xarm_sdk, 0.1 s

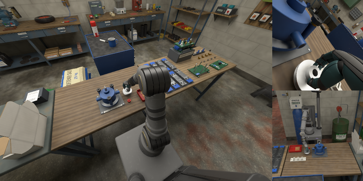R 490 -30 59, 0 0 -100, 95 32 0, 29, tips 12 18 104, 20 60 105, 5 60 105. Base. Camera 8 125 660, 56 -28 -78, -45 -89 0
arm.set_servo_cartesian([490.1, -29.6, 58.6, -179.8, -0.1, 108.6])
arm.set_gripper_position(305)
arm.move_thumb(12.5, 18.3, 104.3)
arm.move_index(20.3, 59.7, 105.3)
arm.move_middle(5.2, 60.0, 105.1)
base.move(0.0, 0.0, 0.0)

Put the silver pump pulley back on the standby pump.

arm.set_servo_cartesian([490.0, -22.5, 104.3, -179.8, -0.1, 108.7])
arm.set_gripper_position(147)
arm.move_thumb(14.3, 37.5, 99.4)
arm.move_index(19.1, 49.4, 103.3)
arm.move_middle(5.1, 50.5, 102.0)
base.move(-0.1, -0.1, 0.0)
